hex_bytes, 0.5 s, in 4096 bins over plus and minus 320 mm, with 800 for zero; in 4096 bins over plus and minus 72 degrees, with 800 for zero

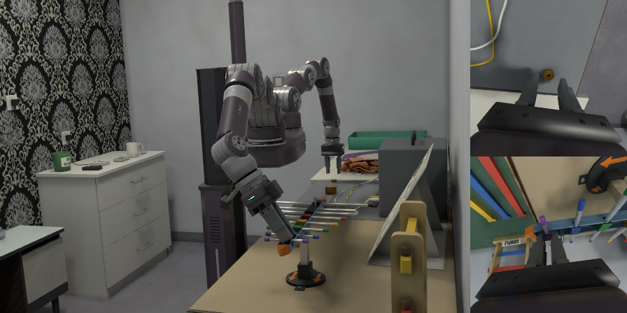R 90 363 1169, 51 83 -21, 34 3 94, 15. L 417 480 2459, 1 100 0, -90 1 43, 40. Base. Camera 535, -1 16 99, 100 6 0

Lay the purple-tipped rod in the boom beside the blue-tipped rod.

7FF7F87FA8078017FCBC4800800800800800800936800800800
